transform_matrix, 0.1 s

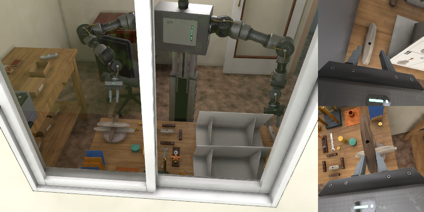R 519 -320 252, 56 11 -82, 20 -98 0, 29. L 282 667 60, 50 11 -86, 22 -97 0, 52. Base. Camera 1745 315 1323, -74 -21 -64, -26 96 -1
right matrix: 0.803 0.204 0.561 0.519 0.169 -0.979 0.114 -0.320 0.572 0.004 -0.820 0.252; gripper: 0.029
left matrix: 0.834 0.225 0.503 0.282 0.194 -0.974 0.114 0.667 0.516 0.003 -0.857 0.060; gripper: 0.052
base: 0.000 0.000 0.000

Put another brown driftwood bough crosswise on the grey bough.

right matrix: 0.802 0.204 0.562 0.522 0.169 -0.979 0.115 -0.324 0.573 0.003 -0.819 0.251; gripper: 0.000
